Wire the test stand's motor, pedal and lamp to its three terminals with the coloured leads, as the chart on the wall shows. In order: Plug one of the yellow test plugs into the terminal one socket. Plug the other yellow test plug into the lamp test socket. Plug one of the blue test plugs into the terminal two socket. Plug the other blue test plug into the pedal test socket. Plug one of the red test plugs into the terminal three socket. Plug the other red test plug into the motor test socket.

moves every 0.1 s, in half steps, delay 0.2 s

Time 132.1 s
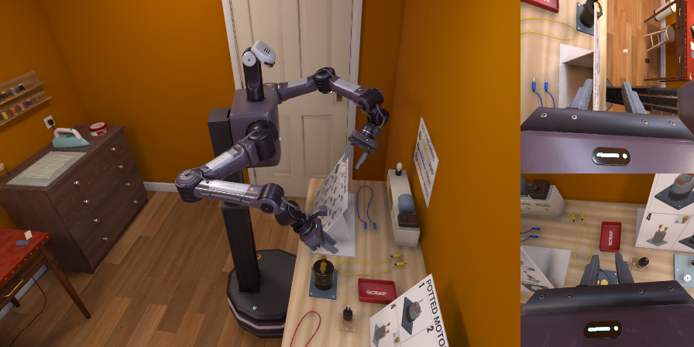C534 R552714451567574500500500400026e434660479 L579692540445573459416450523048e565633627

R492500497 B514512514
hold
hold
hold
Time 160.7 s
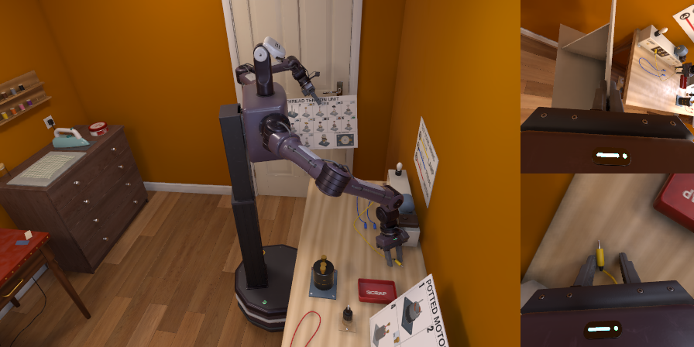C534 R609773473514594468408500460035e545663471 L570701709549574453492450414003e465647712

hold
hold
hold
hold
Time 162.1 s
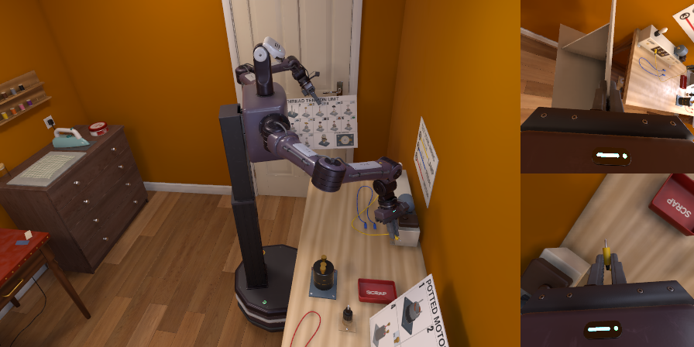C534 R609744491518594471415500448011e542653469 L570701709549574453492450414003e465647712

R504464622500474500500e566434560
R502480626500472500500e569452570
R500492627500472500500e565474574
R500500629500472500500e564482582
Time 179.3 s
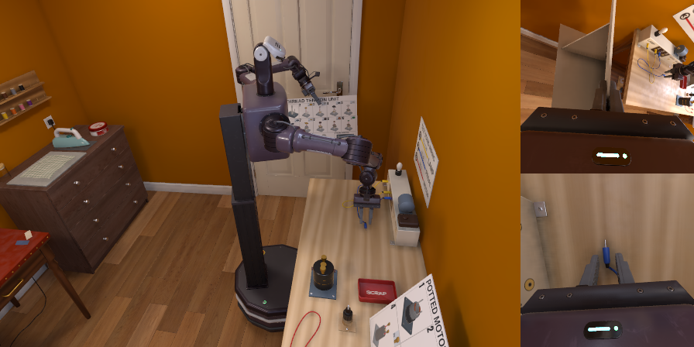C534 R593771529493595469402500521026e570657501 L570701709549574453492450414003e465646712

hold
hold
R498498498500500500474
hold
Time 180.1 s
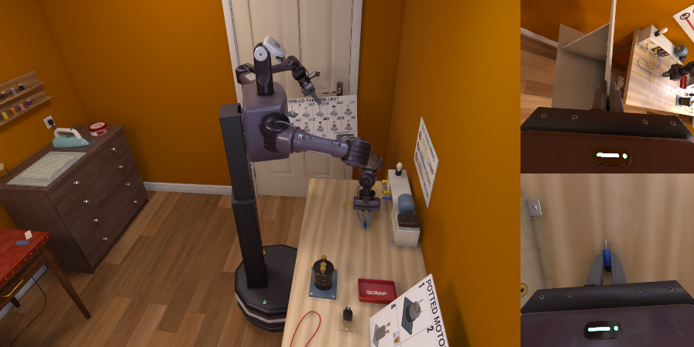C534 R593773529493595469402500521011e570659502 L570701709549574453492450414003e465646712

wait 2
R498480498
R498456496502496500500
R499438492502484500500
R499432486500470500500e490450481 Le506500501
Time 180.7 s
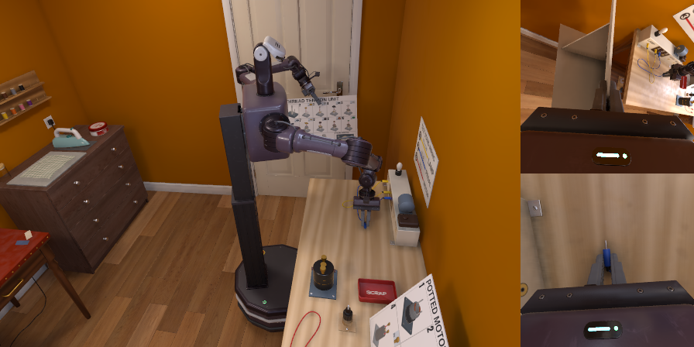C534 R593772529493595469402500521011e570658501 L570701709549574453492450414003e465647712

R498454480500452500500e490458483
R498482476500440500500
R498496476500436500500
R498498474500434500500e472504456
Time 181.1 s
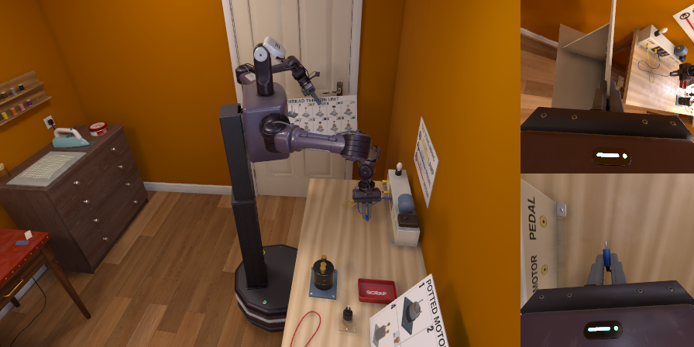C534 R593759526502595469400500492011e566647493 L570701709549574453492450414003e465646712

R498498476500434500500e458524440
R498498476500434500500e448528435
R498498476500434500500e442526435
R496496478500434498500e434516440
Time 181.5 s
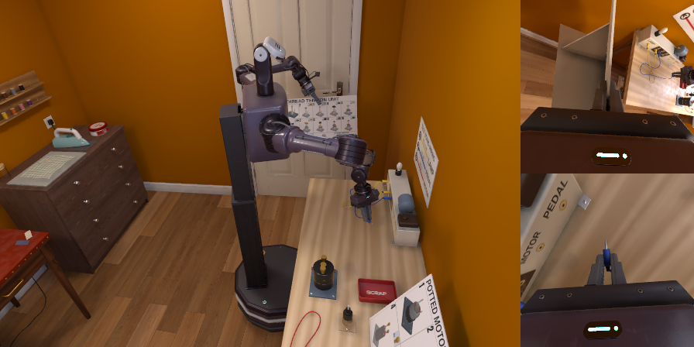C534 R593759521515595473413499450011e560649485 L570701709548574453492450414003e465647712

R496496478502432498500e428508441
R498500478502434500500e427512449 Le506506503
R510508479500446500500
R524518480500460500500
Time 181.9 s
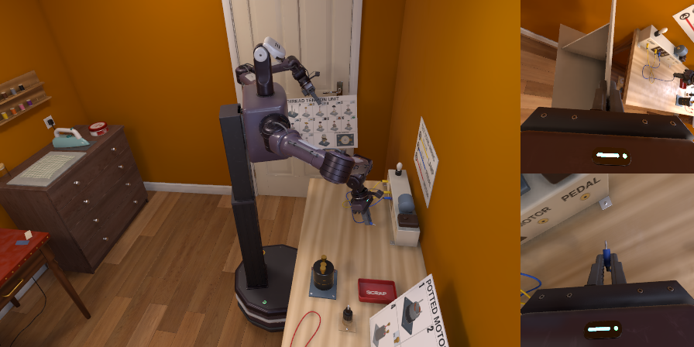C534 R593758516527595484449500414011e546652471 L570701709549574453492450414003e465647712

R531524485500476500500
R529522489
R516514495
R504502498
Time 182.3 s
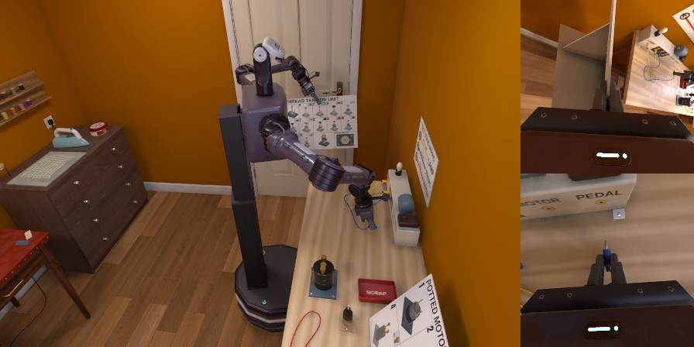C534 R598762513530595493478500402010e539654467 L570701709549574453492450414003e465647712

hold
hold
hold
R514500495
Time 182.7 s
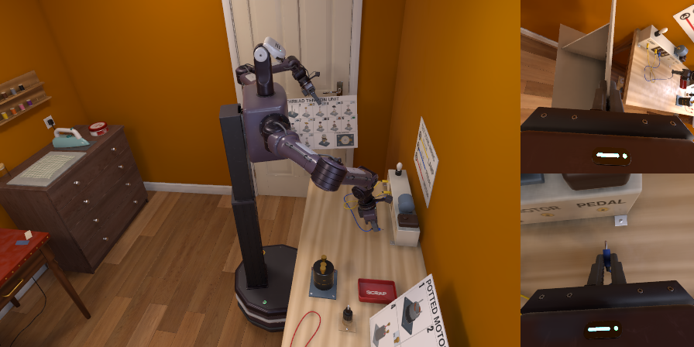C534 R600763512530595493478500402010e541655468 L570701709549574453492450414003e465647712

R529500491500500498500
R537498490
R537496490500500498500
R529498491500500498500
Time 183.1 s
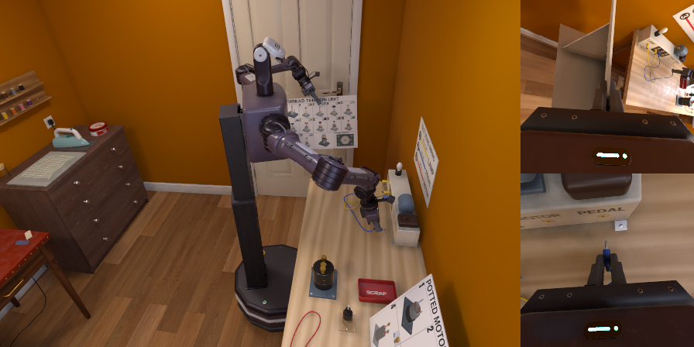C534 R603764511531595493478500402010e542655468 L570701709549574453492450414003e465647712

R519498492
R514498495
R516498495
R518500494
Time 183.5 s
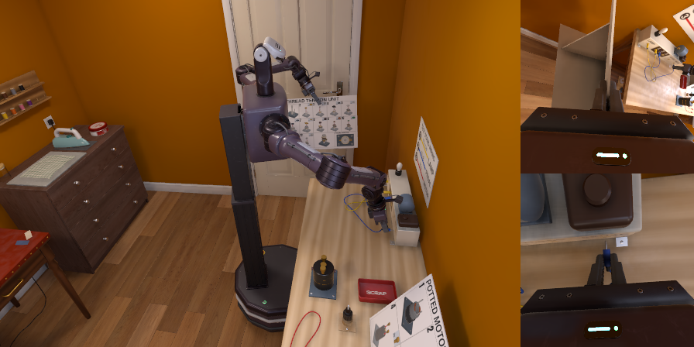C534 R611763510532595493478500402010e545655470 L570701709549574453492450414003e465647712

R521498492
R525498492
R525498492
R525498492
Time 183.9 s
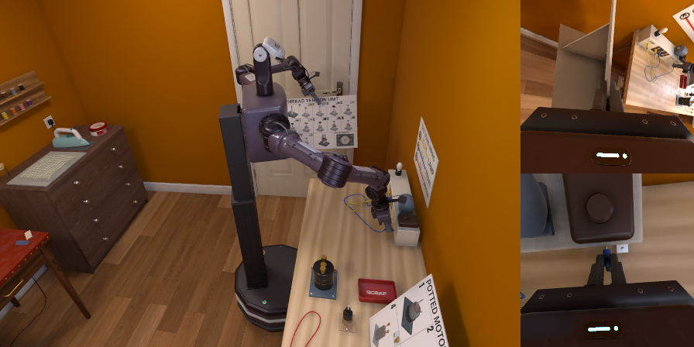C534 R613763509530595493479499402010e547655472 L569701710549574453492450414003e465647712

R518498494
R504498496
R494498499
R492498499
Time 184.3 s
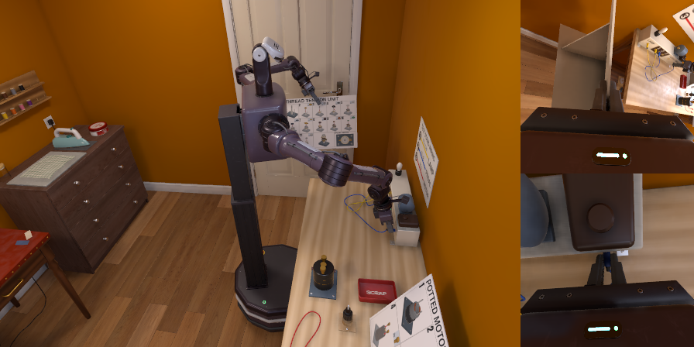C534 R615763509530595493479499402010e547655472 L570701709549574453492450414003e465647712

hold
hold
hold
R494498501500500500516
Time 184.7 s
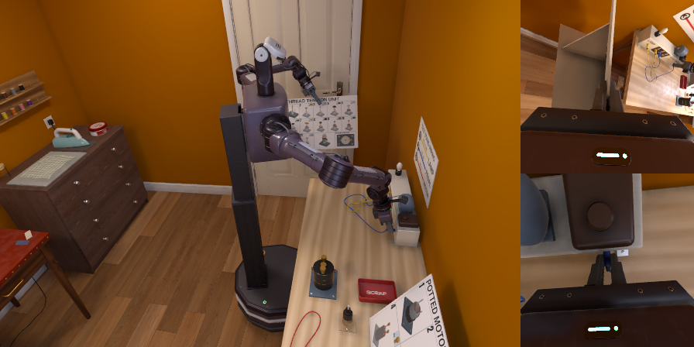C534 R615763509532595493478500402010e547655471 L570701709548574453492450414003e465647712

hold
hold
hold
hold
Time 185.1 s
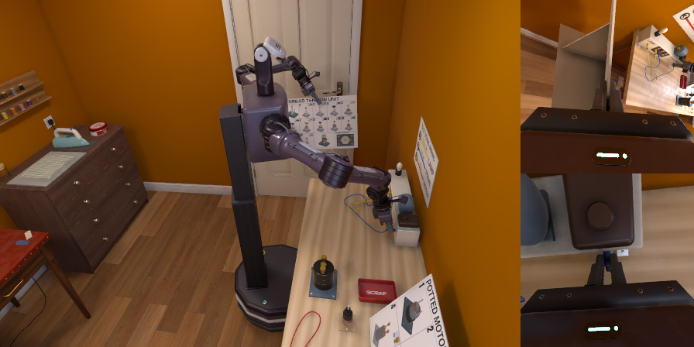C534 R614764509532594492478500402016e546655471 L570701709549574453492450414003e465647712

hold
R498496498
R486484499e495486494
R470468503
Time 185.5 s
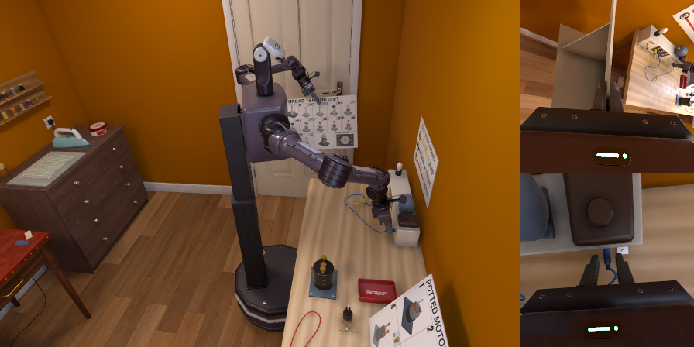C534 R614763509532595492478499402026e546655471 L570701709549574453492450414003e465647712

R446450503500502500500
R427438495500508500500
R411440470500516500500
R400452445500526500500
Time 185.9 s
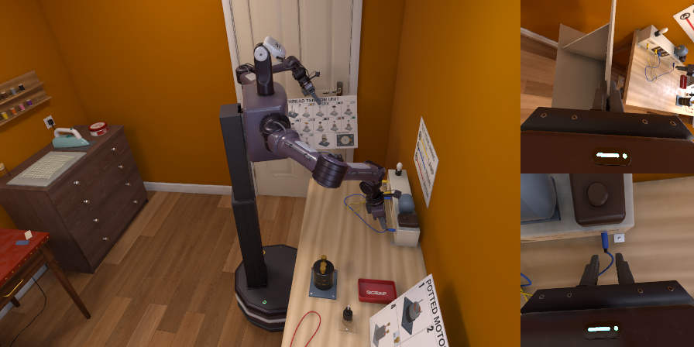C534 R606755510532595492477500403026e541652468 L570701709549574453492450414003e465647712

R397462431500532500500
R394466426500534500500
R396468423500534500500e356528486
R394470426500534502500
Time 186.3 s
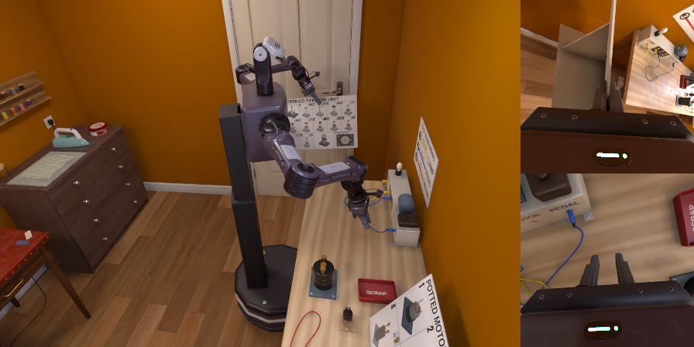C534 R584744498530594486458500409026e518652459 L570701709549574453492450414003e465647712

R394470426502534502500e357518522
R396474421500536502500e366482529
R398478415498538502500e377464542 Le502500498
R401484411500538500500e386456549
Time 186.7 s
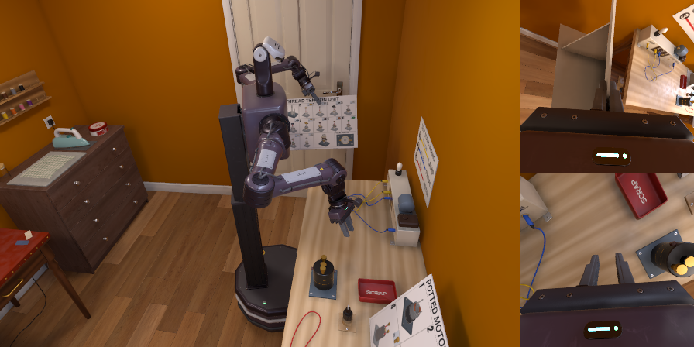C534 R562737482526595480436501423026e485658459 L570701709549574453492450414003e465647712

R405490407500538500500
R408492402500540500500
R410500402500542502500
R414506400500542502500e457494538
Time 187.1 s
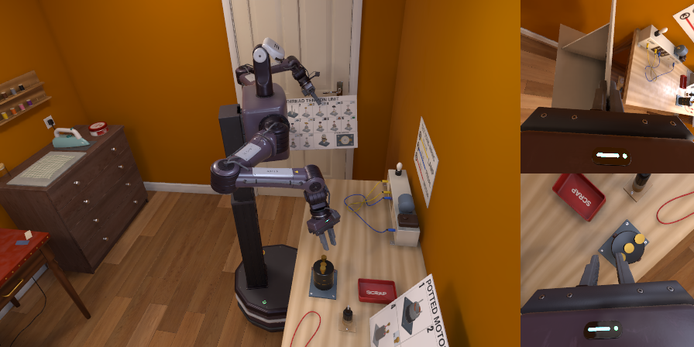C534 R541734463519595473417501445026e459650470 L570701709549574453492450414003e466647712

R420512397500542500500e469504529
R424516395500542500500e483506516
R428524394500542500500e498508500
R436532394500542500500e513510485
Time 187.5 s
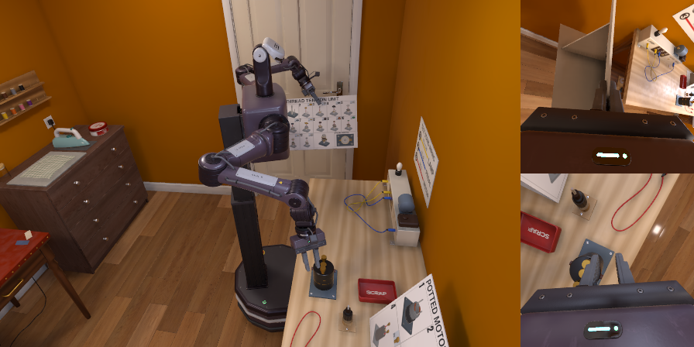C534 R520736437507595469402501478026e448648480 L570701709549574453492450414003e465647712

R445538391500544502500e531516469
R453546390500544502500e543522462 Le498502500
R459552389498542500500e552526459
R464552391498540500500e560526456
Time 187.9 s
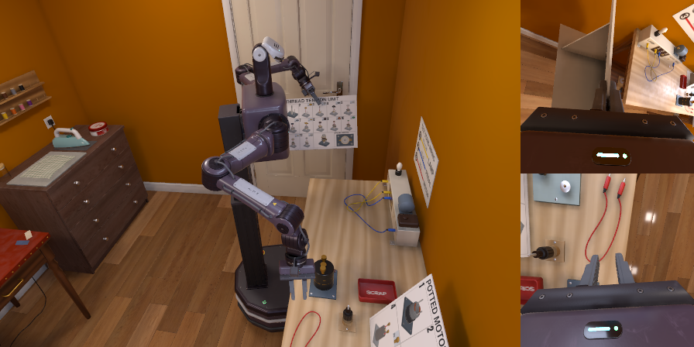C534 R507745413497595470401500512026e454652474 L570701709549574453492450414003e465647712

R467548403500538500500e572530455
R472542414500534500500e574526459
R480530436498524502500e560528472
R488518459498516502500
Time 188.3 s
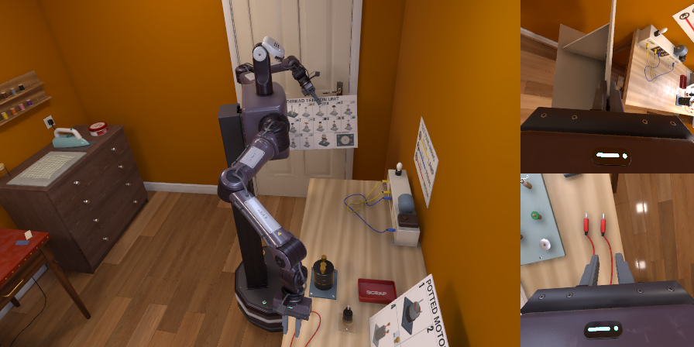C534 R499756392488595472408500540026e469658465 L570701709549574453492450414003e465647712

R496506482498508500500
R500500496
hold
hold
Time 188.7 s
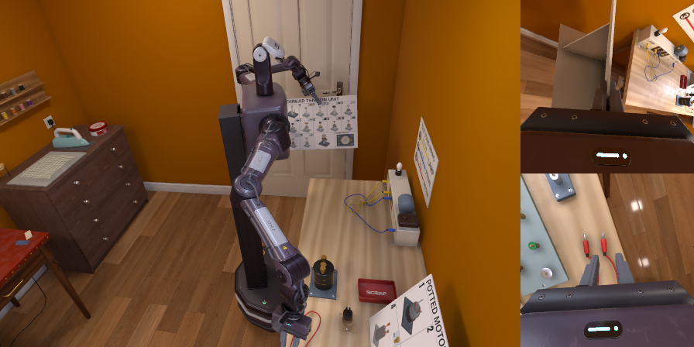C534 R498758386485595473411500546026e474661463 L570701709549574453492450414003e465647712

hold
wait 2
R500500502
hold
hold
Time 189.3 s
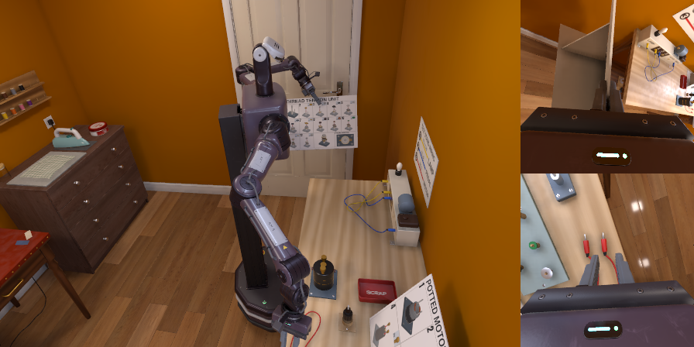C534 R498758386485595472411500546026e474661463 L570701709549574453492450414003e465647712

hold
R497512494
R495528488
R496542484
R496546480
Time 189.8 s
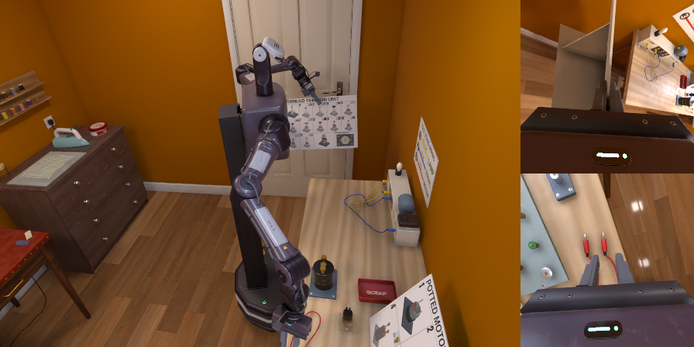C534 R498760386485595472411500546026e475661462 L570701709549574453492450414003e465647712

R496540484e530532497
R497530490e518532502
R495522494e513532505
R496518498e505532508
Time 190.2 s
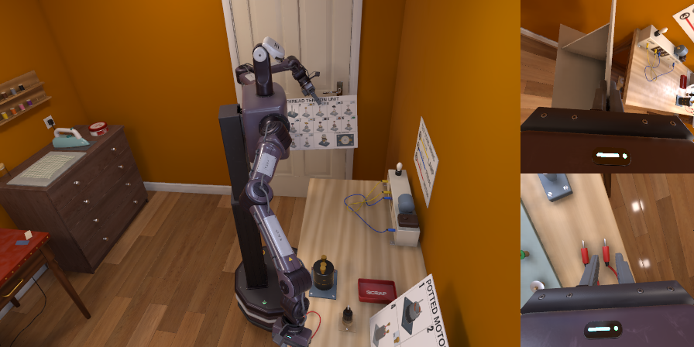C534 R498770382485595472411500546026e484669461 L570701709549574453492450414003e465647712

R496512502e501522506
hold
R498500500
R498500500500500500474
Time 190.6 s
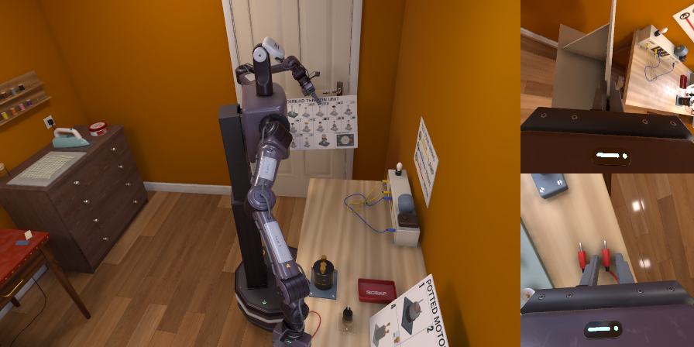C534 R497773381485595472411500546026e484673462 L570701709549574453492450414003e465647712

hold
hold
hold
hold
hold
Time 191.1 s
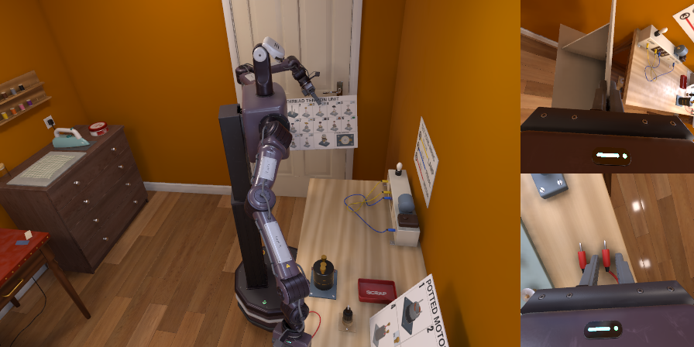C534 R497773381485595472411500546014e485673462 L570701709549574453492450414003e465647712

hold
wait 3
R498500502
hold
hold
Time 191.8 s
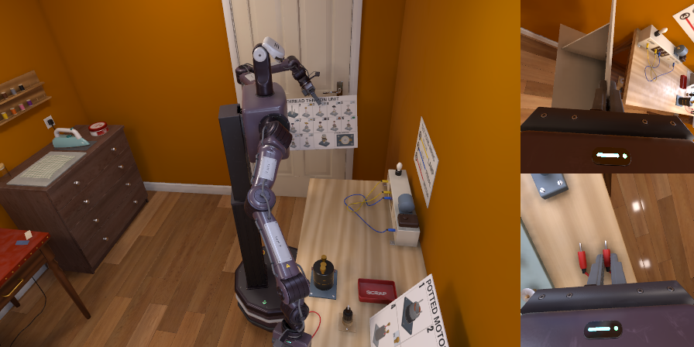C534 R497773381485595472411500546011e484673462 L570701709549574453492450414003e465647712

R498480500e486494503
R498456500500498500500e470484505
R498428500500486500500e454466506
R500410500500472500500
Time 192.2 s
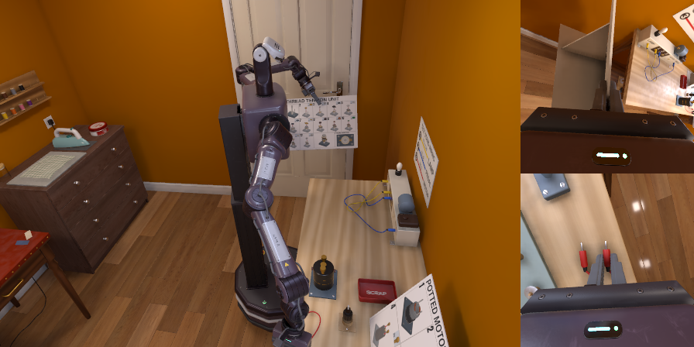C534 R497770381485595472411500546011e483673462 L570701709549574453492450414003e465647712

R504412500500454498500
R508426499498440498500
R508436499498434500500
R510440497498432500500e467470513
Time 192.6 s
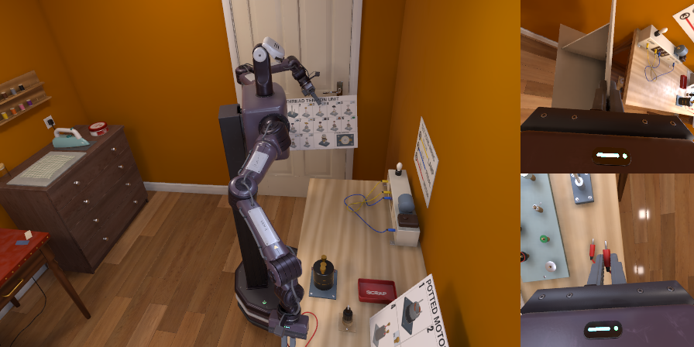C534 R498752381494595469402500521010e472663464 L570701709549574453492450414003e465647712

R510442499498434498500e473464511
R508440501500434498500
R508434501498434498500
R510428501496434496500
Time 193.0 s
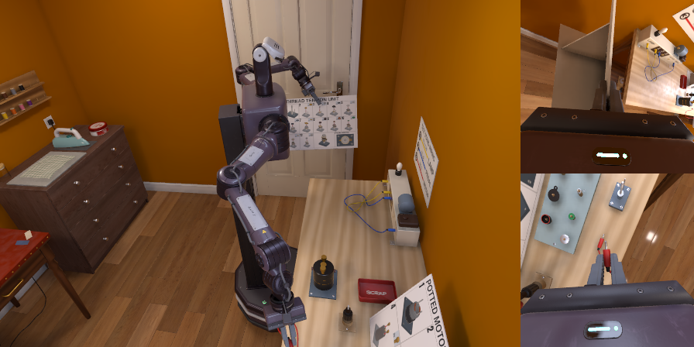C534 R500739381510594468405500470010e464654467 L570701709549574453492450414003e465647712

R512416501495434494500
R512406501493434491500
R514392503491438485500e503458506
R516378502490442481500e510456503
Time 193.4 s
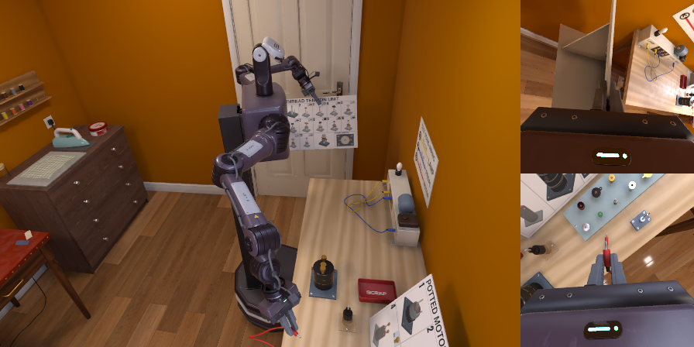C534 R503719381530592476437501423010e462641469 L570701709549574453492450414003e465647712

R514374503490450477500e518456500
R514378501487460473500
R514394499489474473500
R510416499494486476500
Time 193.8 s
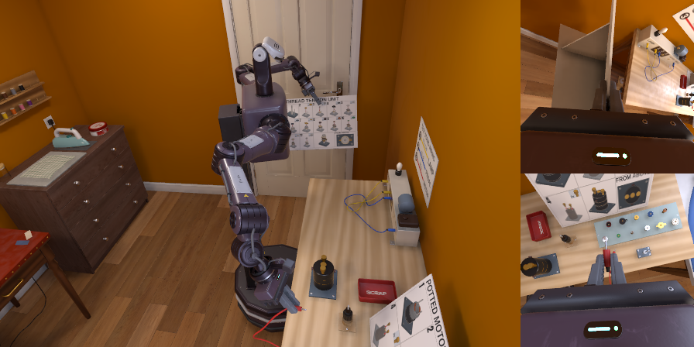C534 R506695381550585483467501406010e464633470 L570701709549574453492450414003e465647712

R508432499494492478500
R506442499494496480500
R504446500496498482500
R504446500496498480500
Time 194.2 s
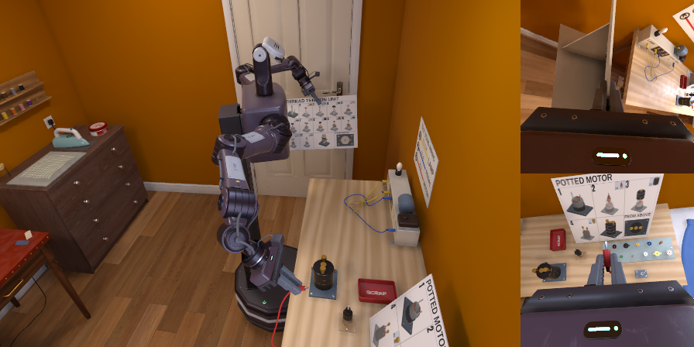C534 R509677381566574485478499402010e465628471 L570701709549574453492450414003e465647712

R506444499496500480500
R506444499496500480500
R506444499496500480500
R506442497496500480500
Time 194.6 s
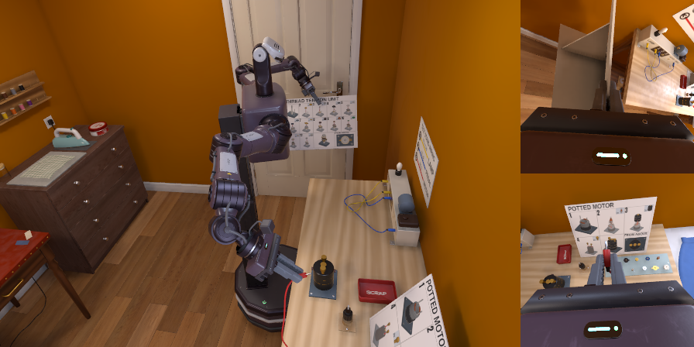C534 R511665381576563483479500402010e464627472 L570701709549574453492450414003e465647712

R506438497496500478500e500502500
R506430499494500476500e496506500
R508420499493500473500e492506503
R508414499493500471500e494508499
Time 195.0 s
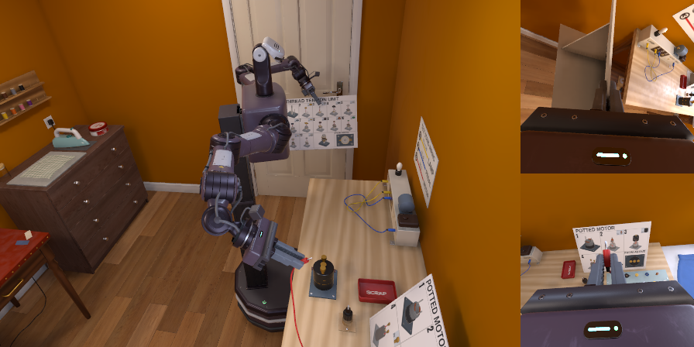C534 R512651380585550481479500402010e463627473 L570701709549574453492450414003e465647712

R506414499493500471500
R506420499493500473500
R506428499496500474500
R504436500496500476500
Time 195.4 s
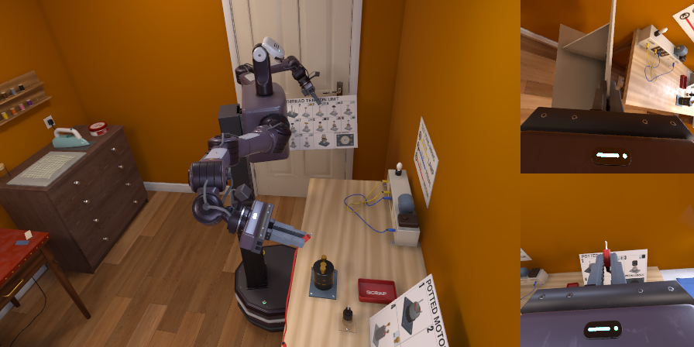C534 R514631380594527479479500402010e461629473 L570701709549574453492450414003e465647712

R504448500496500480500
R504456500496500484500
R502466500497500488500
R500476500497500492500
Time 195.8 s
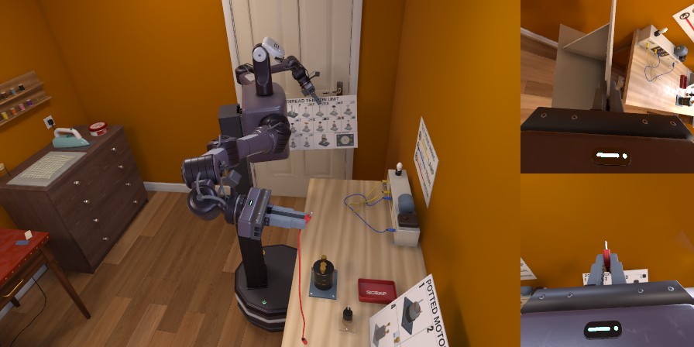C534 R515620380597514479479500402010e461630473 L570701709549574453492450414003e465647712

R500486500
hold
hold
hold
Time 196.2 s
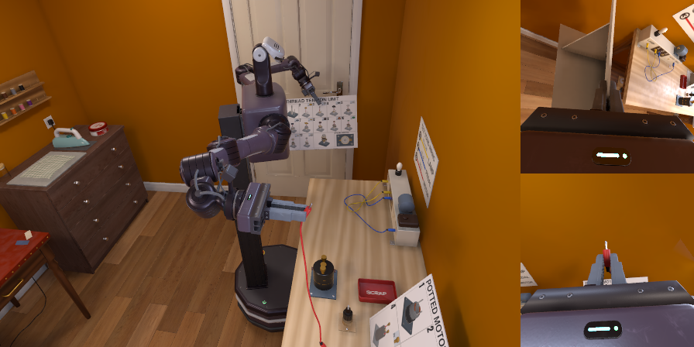C534 R515615380597509479479500402010e461630473 L570701709549574453492450414003e465647712

hold
hold
hold
hold
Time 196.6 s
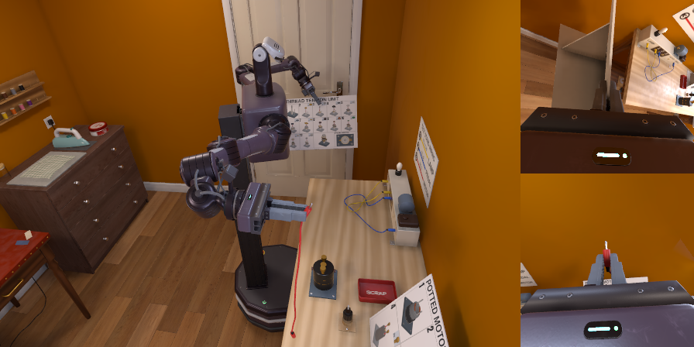C534 R515615380597509479479500402010e461630472 L570701709549574453492450414003e465647712

hold
hold
hold
hold
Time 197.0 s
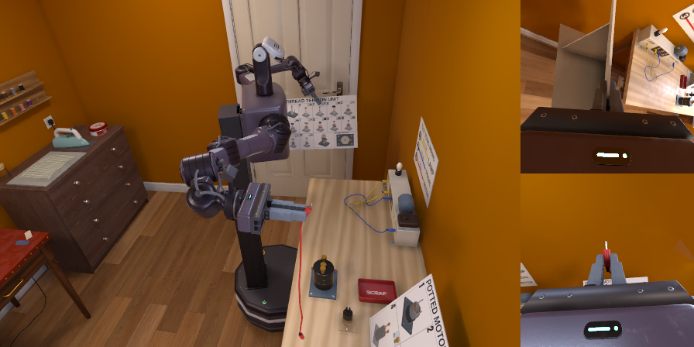C534 R515615380597509479479500402010e461630472 L570701709549574453492450414003e465647712

hold
hold
hold
hold
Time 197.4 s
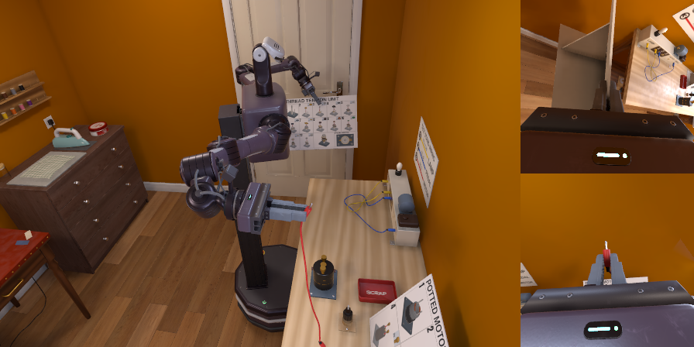C534 R515615380597509479479500402010e461630472 L570701709549574453492450414003e465647712

hold
hold
hold
hold
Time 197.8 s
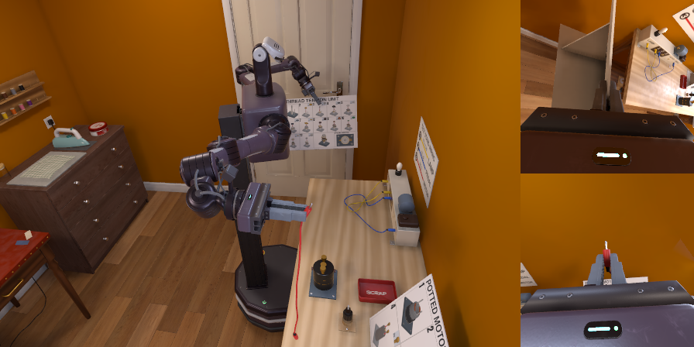C534 R515615380597509479479500402010e461630472 L570701709549574453492450414003e465647712

hold
hold
hold
hold
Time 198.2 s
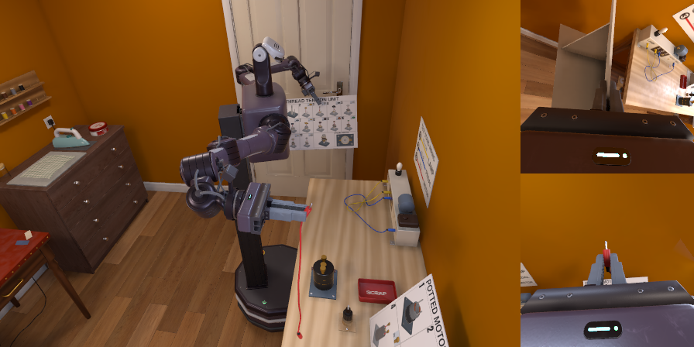C534 R515615380597509479479500402010e461630472 L570701709549574453492450414003e465647712

hold
hold
hold
hold
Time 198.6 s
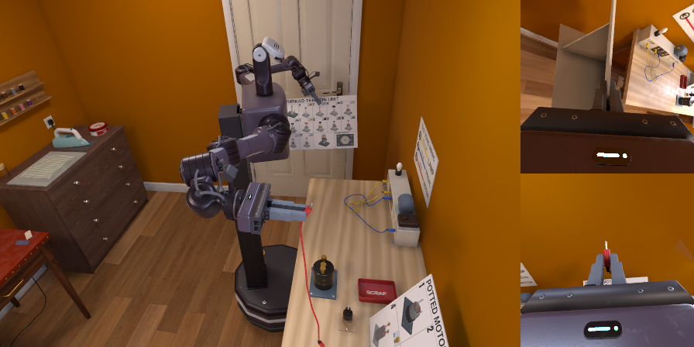C534 R515615380597509479479500402010e461630472 L570701709549574453492450414003e465647712

hold
hold
hold
hold
